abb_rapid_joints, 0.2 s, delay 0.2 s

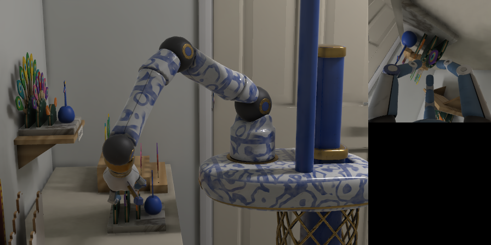R joints -32 54 16 84 -45 89 67, 456 177 911, 1 -76 -65, 100 1 1, 34, tips 0 -26 146, 21 13 146, -21 13 146. Torso joints 552. Base. Camera 385 1615 1394, -7 -98 -20, -100 7 -1
MoveAbsJ [-32.4,54.3,16.4,83.8,-44.9,88.7,67.1], vmax, fine, tool0;
g_MoveTo 34.3;
Set_thumb [0.0,-26.5,146.3];
Set_index [21.1,12.6,146.4];
Set_middle [-20.9,12.7,146.4];
Set_torso [552.2];
Set_base [0.0,0.0,0.0];

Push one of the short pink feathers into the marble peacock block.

MoveAbsJ [-19.5,38.6,17.9,102.5,-45.5,76.2,61.8], vmax, fine, tool0;
g_MoveTo 35.1;
Set_thumb [0.0,-26.0,146.3];
Set_index [21.5,12.8,146.5];
Set_middle [-21.4,12.9,146.4];
Set_base [0.0,-0.2,0.0];
